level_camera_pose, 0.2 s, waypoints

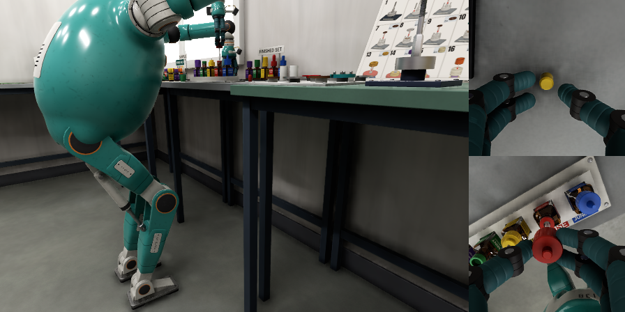R -61 -135 1233, 0 100 0, 18 0 -98, 18, tips 0 -19 145, 12 16 146, -12 15 146. L -27 -3 1536, 0 100 0, -69 0 -72, 20, tips 0 19 145, 12 -19 147, -12 -18 147. Base. Camera 883, 0 28 96, 100 2 0
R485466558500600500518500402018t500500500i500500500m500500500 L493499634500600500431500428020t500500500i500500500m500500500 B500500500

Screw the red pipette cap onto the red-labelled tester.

R485470558500600500518500402002t500527488i500477489m500479491 L493501634500600500431500427011t500495500i500506500m500505500
